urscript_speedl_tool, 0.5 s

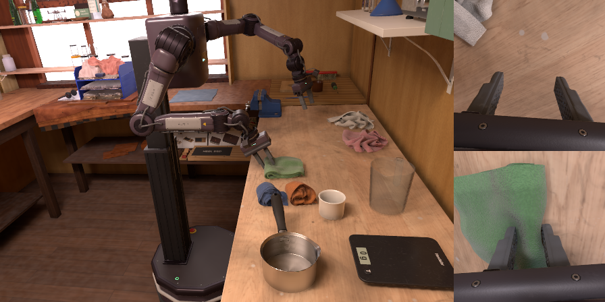R 117 602 1172, 47 88 -5, -88 47 10, 29. L 361 502 1585, 30 95 -4, -64 17 -75, 60. Base. Camera 1514, -3 42 91, 100 7 0

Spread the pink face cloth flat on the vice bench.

speedl(in_tool([0.001, 0.045, -0.026, -0.06, -0.01, 0.00]), a=5) # right
rq_move(181) # right
speedl(in_tool([0.000, 0.000, 0.000, 0.00, 0.00, 0.00]), a=5) # left
rq_move(115) # left
set_base([0.000, 0.000, 0.000])
